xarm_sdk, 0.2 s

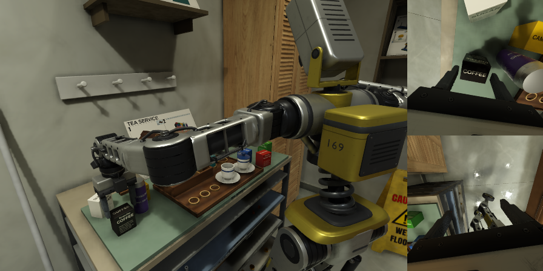R 289 -369 197, 0 0 -100, -81 -58 0, 110. L 187 631 97, 0 -1 -100, 44 -90 1, 72. Base. Camera -416 545 501, 90 -30 -31, -32 -95 -4
right.set_servo_cartesian([288.8, -369.1, 197.0, 180.0, -0.3, -54.4])
right.set_gripper_position(848)
left.set_servo_cartesian([187.0, 631.2, 96.6, 179.7, 0.1, 26.1])
left.set_gripper_position(556)
base.move(0.0, 0.0, 0.0)

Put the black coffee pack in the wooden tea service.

right.set_servo_cartesian([288.6, -369.4, 196.9, 180.0, -0.3, -54.4])
left.set_servo_cartesian([187.3, 631.4, 79.3, 179.7, 0.1, 26.1])
left.set_gripper_position(533)
